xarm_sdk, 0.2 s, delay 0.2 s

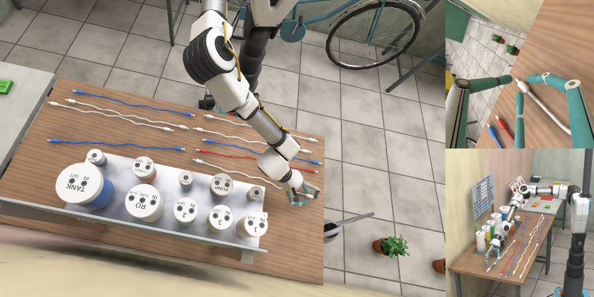R 691 111 42, 30 69 -66, -27 -60 -75, 30, tips 0 -21 199, 18 11 200, -18 11 200. Base. Camera 808 -358 909, -36 17 -92, 13 98 13
arm.set_servo_cartesian([690.8, 110.7, 41.6, -131.1, 0.2, -23.6])
arm.set_gripper_position(144)
arm.move_thumb(0.0, -21.3, 199.3)
arm.move_index(18.4, 10.5, 199.8)
arm.move_middle(-18.4, 10.5, 199.8)
base.move(0.0, 0.0, 0.0)

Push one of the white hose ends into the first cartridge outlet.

arm.set_servo_cartesian([688.2, 132.3, 22.6, -130.4, 0.1, -24.1])
arm.set_gripper_position(146)
arm.move_thumb(0.0, -20.9, 199.3)
arm.move_index(18.4, 10.9, 199.2)
arm.move_middle(-18.4, 10.9, 199.2)
base.move(0.0, 0.2, 0.0)
